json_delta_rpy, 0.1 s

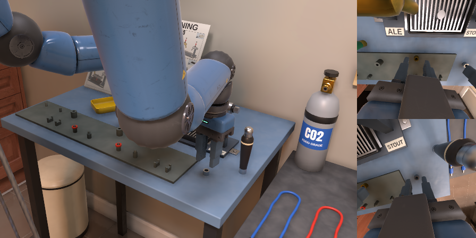R 512 -125 886, 0 0 -100, -13 -99 0, 28. L 537 40 893, 0 0 -100, -17 -99 0, 40. Base. Camera -143 -435 1360, 76 46 -46, 54 -84 4

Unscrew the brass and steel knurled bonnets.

{"right": {"position": {"x": 2.2, "y": 0.3, "z": 19.6}, "rotation": {"roll": 0.2, "pitch": -0.4, "yaw": -7.3}, "grip": 0.43}, "left": {"position": {"x": 0.7, "y": 0.6, "z": 14.6}, "rotation": {"roll": 0.0, "pitch": 0.0, "yaw": -8.2}}}
